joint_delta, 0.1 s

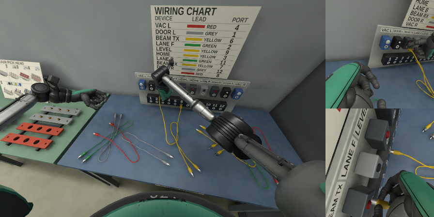R joints 57 -1 -48 61 19 -87 161, 639 15 176, 62 46 -63, -12 -74 -66, 2, tips 18 34 106, 18 56 108, 7 45 62, -10 43 55, -22 42 51. L joints 25 64 -24 86 117 -61 -2, 481 290 217, -22 -73 -65, -97 24 5, 11, tips 17 -28 106, 17 -66 108, 6 -43 74, -10 -40 66, -22 -39 60. Torso joints 385. Base. Head 0 45. Camera 88 0 595, 70 0 -72, 0 -100 0

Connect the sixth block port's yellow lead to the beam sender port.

R501499500497500502499501t500499500i500501500m500500501r500500500l500500500 L501499500498500499500501t500501500i500500500m500500500r500500500l500500500 B500500500 E500499
